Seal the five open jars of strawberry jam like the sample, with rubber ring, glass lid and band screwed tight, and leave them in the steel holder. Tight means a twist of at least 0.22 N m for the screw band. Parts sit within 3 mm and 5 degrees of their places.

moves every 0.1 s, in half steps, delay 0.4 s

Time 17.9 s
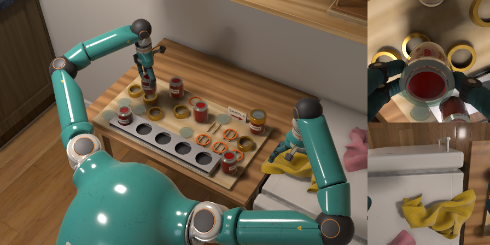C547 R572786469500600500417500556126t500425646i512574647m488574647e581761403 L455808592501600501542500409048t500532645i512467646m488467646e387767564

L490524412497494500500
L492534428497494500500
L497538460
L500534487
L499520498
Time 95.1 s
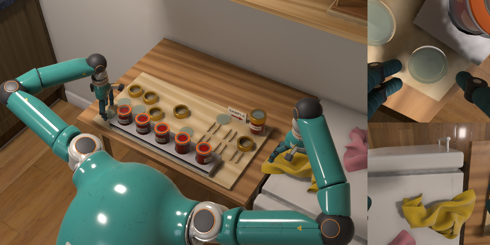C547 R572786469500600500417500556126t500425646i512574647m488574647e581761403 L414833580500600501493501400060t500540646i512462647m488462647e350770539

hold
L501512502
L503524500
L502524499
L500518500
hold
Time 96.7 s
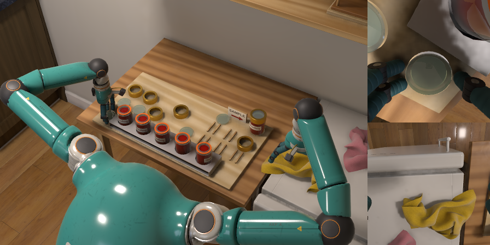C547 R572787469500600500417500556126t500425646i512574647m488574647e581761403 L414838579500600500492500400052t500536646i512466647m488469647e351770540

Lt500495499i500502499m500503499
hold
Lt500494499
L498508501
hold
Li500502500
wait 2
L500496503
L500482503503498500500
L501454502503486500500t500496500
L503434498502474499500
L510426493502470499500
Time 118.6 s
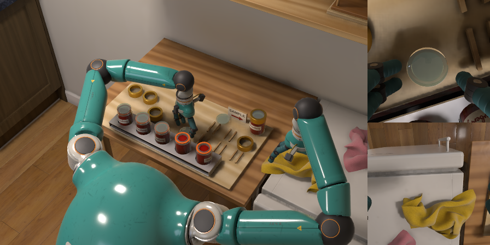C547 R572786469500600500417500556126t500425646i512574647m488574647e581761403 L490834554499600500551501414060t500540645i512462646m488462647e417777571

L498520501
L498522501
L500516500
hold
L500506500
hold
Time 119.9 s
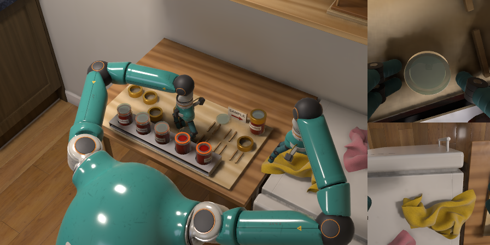C547 R571786469500600500417500556126t500425646i512574647m488574647e581761403 L490838554499600501551502414060t500539645i512462646m488461646e417779571

Lt500495500i500503500m500504500
Lt500494500i500502500m500504500
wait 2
Lt500495500i500503500m500504500
Lt500495499
Lt500495499i500503499
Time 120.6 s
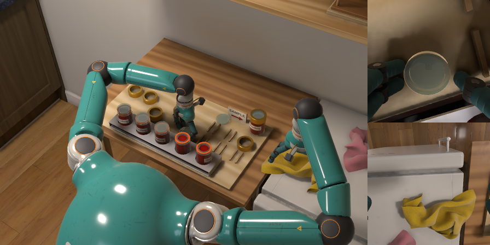C547 R572786469500600500417500556126t500425646i512574647m488574647e581761403 L490838554499600501551501414053t500536645i512466646m488465647e417779571

Lt500495499m500503499
Li500503500
L500500500
L498490501
L499464498m500502500
L501432494t500497500
L499412483
L496408468
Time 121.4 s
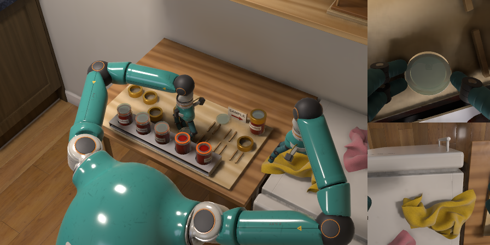C547 R572787469500600500417500556126t500425646i512574647m488574647e581761403 L490838554499600501551501414048t500533645i512468647m488468646e417779571

L494414449e512450486
L490430432e513452485
L489454423
L490484422
L494510439
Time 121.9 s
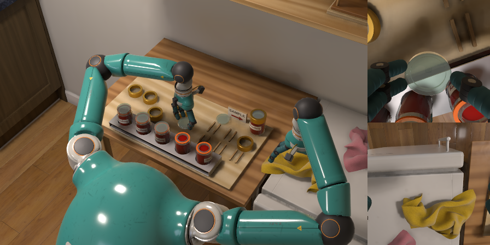C547 R572786469500600500417500556126t500425646i512574647m488574647e581761403 L489818549499600502551502414048t500533645i512468647m488468646e418771569

L495530471
L498530494
L500514500
hold
hold
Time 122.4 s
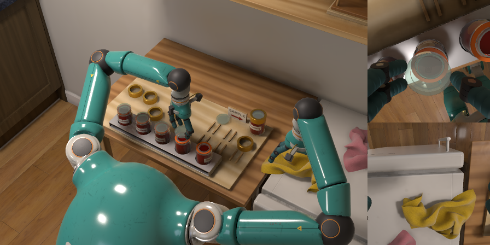C547 R572786469500600500417500556126t500425646i512574647m488574647e581761403 L487812531499600502551503414048t500533645i512468647m488468646e422763566

L500502500
L500508500
L500512500
L500512500
L500512500
hold
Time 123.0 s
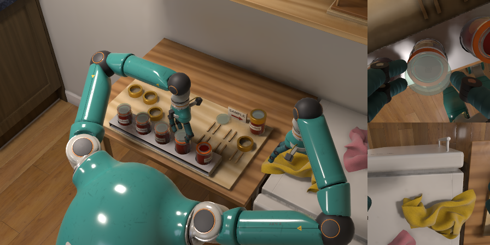C547 R572786469500600500417500556126t500425646i512574647m488574647e581761403 L487815530499600502551502414048t500533645i512468647m488468646e423765567

hold
L500500500
hold
hold
hold
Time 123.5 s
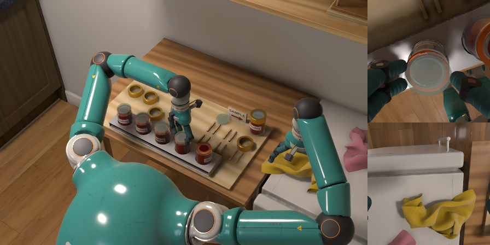C547 R572786469500600500417500556126t500425646i512574647m488574647e581761403 L487817530499600502551502414048t500533645i512468647m488468646e423766567

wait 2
L501500502500502500500t500498500i500502500m500501500
Lt500499500i500501500m500501500
L500502500499502498500t500501500i500499500m500499500
Lt500503500i500497500m500497500
L500500500500500500500t500504500i500496500m500495500
L500498500t500505500i500494500m500494500
L500488500t500504500m500496500
L504476505i500497500
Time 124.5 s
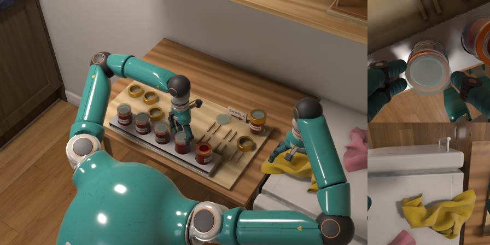C547 R572786469500600500417500556126t500425646i512574647m488574647e581761403 L487817531499600501550501413049t500534646i512467647m488467646e422767568

L523472523500498500500
L543478543
L557494557
L564512564
L567524567
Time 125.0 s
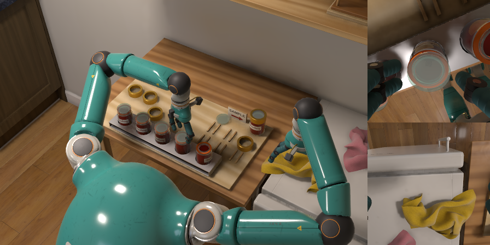C547 R571786469500600500417500556126t500425646i512574647m488574647e581761403 L487814532499600501550502413060t500539646i512462647m488462646e422766567

L564528567
L564532567e544516491
L564536564
L563542562
L559546561
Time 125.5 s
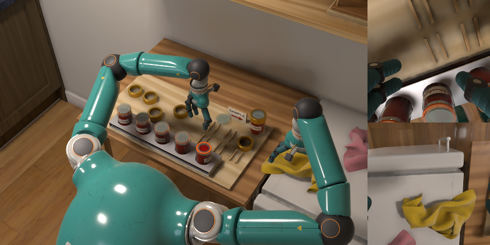C547 R572786469500600500417500556126t500425646i512574647m488574647e581761403 L504815548499600500551501414060t500539646i512462647m488462646e432769566

L553548553
L542548541
L525544526
L511536511
L505520504
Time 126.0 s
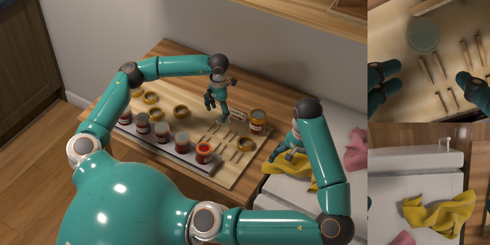C547 R572787469500600500417500556126t500425646i512574647m488574647e581760403 L520825565499600500551501414060t500539646i512462647m488462646e445775563

hold
hold
hold
L500510500
L500520500
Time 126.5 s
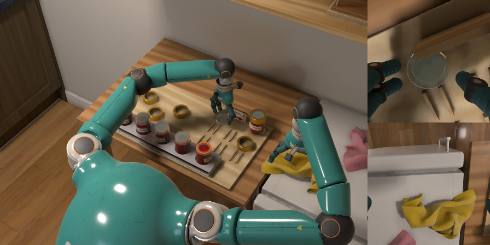C547 R572786469500600500417500556126t500425646i512574647m488574647e581760403 L525834570499600501551501414060t500539646i512462647m488462646e451781561

L500522500
L499516498
L499508498
hold
hold
Lt500495500i500508500m500508500
